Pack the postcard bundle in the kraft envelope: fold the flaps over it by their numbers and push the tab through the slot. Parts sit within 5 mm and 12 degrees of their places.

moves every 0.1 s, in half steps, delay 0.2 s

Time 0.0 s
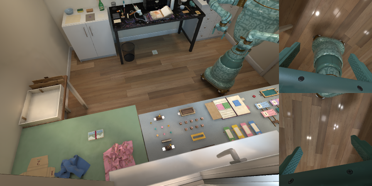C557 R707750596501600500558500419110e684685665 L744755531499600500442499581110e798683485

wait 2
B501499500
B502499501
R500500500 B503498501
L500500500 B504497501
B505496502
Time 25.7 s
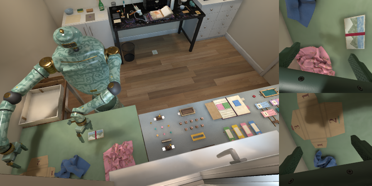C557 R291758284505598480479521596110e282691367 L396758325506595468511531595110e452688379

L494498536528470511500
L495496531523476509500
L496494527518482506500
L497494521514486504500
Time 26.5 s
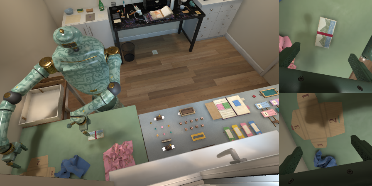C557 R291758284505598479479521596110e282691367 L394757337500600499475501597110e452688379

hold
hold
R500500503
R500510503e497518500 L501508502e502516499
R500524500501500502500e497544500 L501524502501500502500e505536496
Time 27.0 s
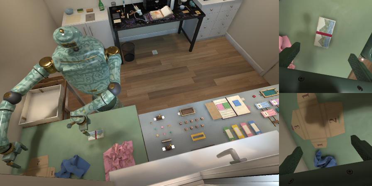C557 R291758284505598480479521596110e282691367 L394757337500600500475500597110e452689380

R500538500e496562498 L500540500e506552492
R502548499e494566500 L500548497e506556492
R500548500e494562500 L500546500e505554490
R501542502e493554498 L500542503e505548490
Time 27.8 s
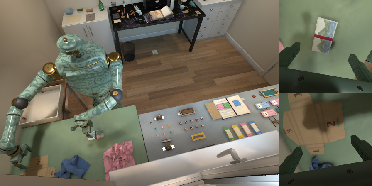C557 R291774284504598480479520596110e280714367 L394773337500600500475500597110e455709376

R501538502e493550498 L498538501e508542488
R500538500e492550497 L501538502e510542487
R500538500e492552499 L501538502e510542487
R500538503e492554499 L500538503e510540487
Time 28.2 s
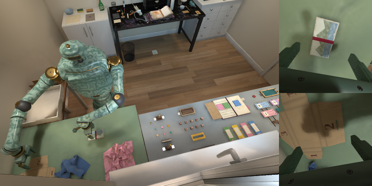C557 R291782284504598480479520596110e278725366 L394781337500600501475499597110e456718374

R500530503e490550501 L500530500e510534487
R500516503e490542501 L500518500e510524487
Re496526498 L500506503498500501500
L500498503
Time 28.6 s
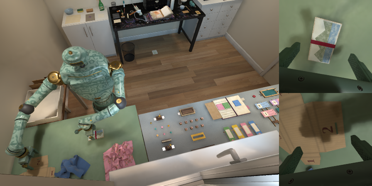C557 R291789284504598480479520596110e275735366 L394789337500600501475499597110e458725371

hold
hold
R500502500 L500502500
R499504498500500500460 L502504499500500500490
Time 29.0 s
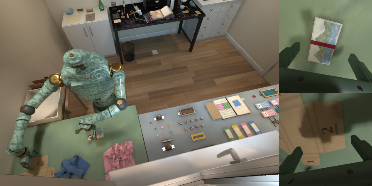C557 R291789284504598480479521596110e275736366 L394788337499600500475500597110e458725371

R495518494499500498460 L505516496
R491536489499502498460 L508532494499502498494
R492548491500502500460 L506542495
R496552495500502500460 L502542499500502500500
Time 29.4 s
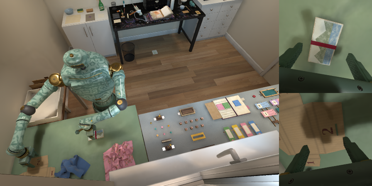C557 R291792283505598480480521596067e277738366 L395791336500600500475500597094e458728371

R500546500500502500470 L501536502
R498536501 L501530502
R500522500 L500520500
R500514500 L498512501
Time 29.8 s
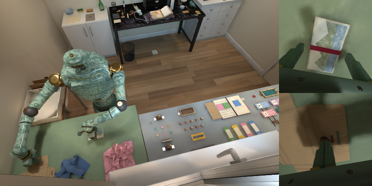C557 R290803282505598480481521596000e280742365 L396800336500600500476500597094e457733372

R500516500
hold
L500500497500500500473
hold
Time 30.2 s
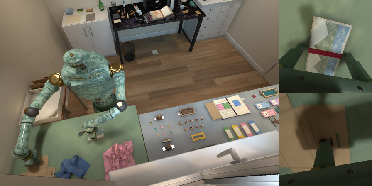C557 R290804282504598479481521596000e280742365 L396802336500600500476500597094e457734372

hold
hold
hold
L499500498502500499495
hold
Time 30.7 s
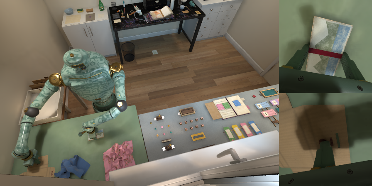C557 R290804282504598479481521596000e280742365 L396802336500600500476500597071e457734372

hold
R500514500
hold
hold
L499502498
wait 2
R499514511503500500500 L499486498
R497512521506500500500 L502468499
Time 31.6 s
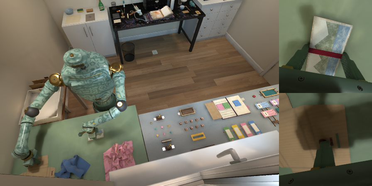C557 R290804282504598479481521596000e280742365 L396802336500600500476500597071e457734372

R494514539508500501500 L504446502500502500500
R490514553511500504500 L511436509
R487516561515500503500 L535444523
R485518565518498503500 L560464536500502500500
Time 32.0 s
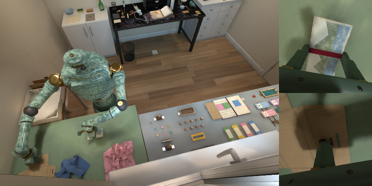C557 R289803288503598483481518597000e275742368 L397792336500600500477500597071e460728371

R486518570517496504500 L573484543
R484518574517496504500 L576496546502502499500
R483518572518496503500 L574502547
R483518570515496503500 L573506546
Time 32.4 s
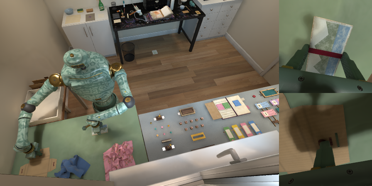C557 R287803301502600492479508597000e268739375 L411787345500600499478501598071e476724376

R490518572513496502500 L566506541502502499500
R499518572508496501500 L553504534
R507518570506496500500 L535504523
R516520568503496500500 L523502515
